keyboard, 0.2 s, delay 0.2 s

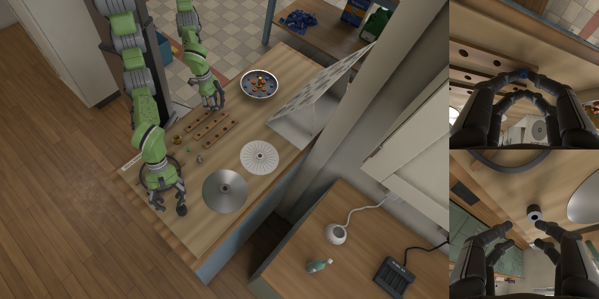R -161 855 289, 13 91 -40, 95 0 31, 36, tips 18 -26 146, 18 26 147, -18 26 147, -18 -26 147. L -14 914 731, 31 94 -14, 40 0 91, 10, tips 18 12 146, 18 -14 147, -18 -6 145, -18 5 146. Base. Camera 1835, 2 87 49, 100 -2 0

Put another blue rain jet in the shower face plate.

R> x1 L> r3 s1 x10
